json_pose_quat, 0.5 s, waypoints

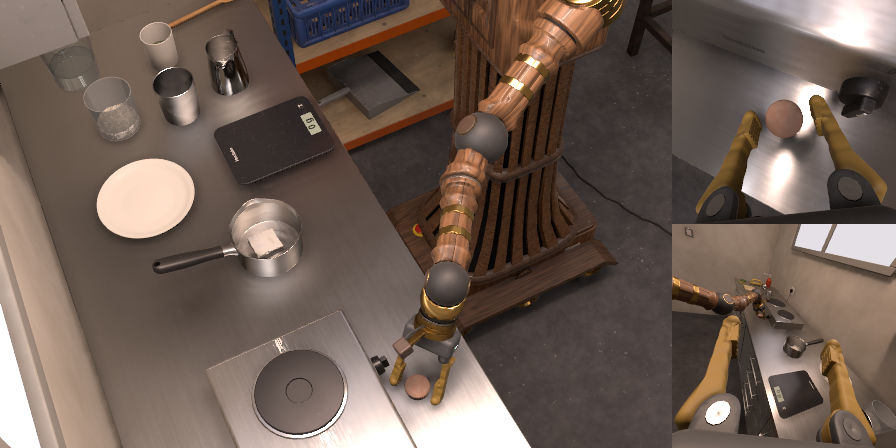R 373 -73 374, 42 90 -7, 91 -42 7, 100. L 599 638 20, 41 30 -86, 58 -81 0, 62. Camera 899 1202 1444, -18 -54 -82, -90 42 -7
{"right": {"position": [0.373, -0.073, 0.374], "rotation": [0.345, -0.602, -0.416, -0.588], "gripper": 0.100}, "left": {"position": [0.599, 0.638, 0.020], "rotation": [0.081, -0.918, -0.296, -0.252], "gripper": 0.062}}

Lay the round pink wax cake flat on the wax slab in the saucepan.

{"right": {"position": [0.373, -0.073, 0.373]}, "left": {"gripper": 0.037}}
